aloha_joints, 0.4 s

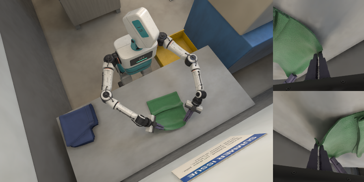R joints 94 30 -97 64 115 -46 151, 700 -90 885, 43 56 -71, -80 60 0, 6. L joints 87 27 -87 49 114 -53 140, 730 121 863, 42 -57 -71, 80 60 -1, 5. Torso joints 239. Base. Camera 736 -307 2154, -31 13 -94, 44 90 -2
[1.517, 0.465, -1.511, 0.853, 1.991, -0.918, 2.437, 0.04, 1.644, 0.531, -1.695, 1.110, 2.011, -0.796, 2.643, 0.05, 0.239, 0.000, 0.000, 0.000]

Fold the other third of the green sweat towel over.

[1.518, 0.464, -1.536, 0.850, 2.014, -0.903, 2.426, 0.05, 1.648, 0.531, -1.716, 1.113, 2.027, -0.780, 2.637, 0.06, 0.256, 0.000, 0.000, 0.000]
